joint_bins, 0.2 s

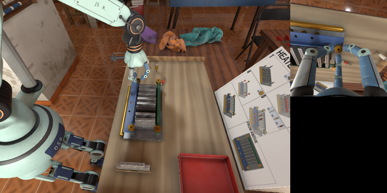R joints -31 20 99 -7 52 -32, 410 247 101, 1 0 -100, 40 92 0, 27, tips 0 -22 147, 18 11 147, -18 10 147. Torso joints 217. Base. Camera 488 -250 566, -6 63 -77, 100 5 -3

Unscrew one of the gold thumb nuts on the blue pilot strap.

128 128 128 128 128 206 48 128 128 128 128 128 128 128 128 128 128 128 128 128
